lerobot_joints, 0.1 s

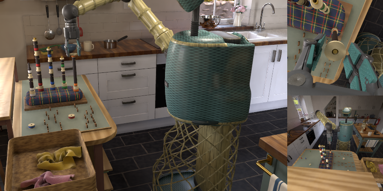R joints 147 35 41 101 132 78 125, 706 -210 315, -1 -1 -100, -99 -11 1, 51. Torso joints 587. Base. Camera 724 1599 741, -22 -91 -36, -97 23 1
{"j1.pos": 147.0, "j2.pos": 34.8, "j3.pos": 41.3, "j4.pos": 101.0, "j5.pos": 132.3, "j6.pos": 77.8, "j7.pos": 124.6, "grip.pos": 46, "t1.pos": 586.7, "forward.pos": 0.0, "left.pos": 0.0, "turn_left.pos": 0.0}

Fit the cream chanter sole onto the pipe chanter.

{"j1.pos": 147.0, "j2.pos": 34.8, "j3.pos": 41.3, "j4.pos": 101.0, "j5.pos": 132.3, "j6.pos": 77.8, "j7.pos": 124.6, "grip.pos": 49, "t1.pos": 586.7, "forward.pos": 0.0, "left.pos": 0.0, "turn_left.pos": 0.0}
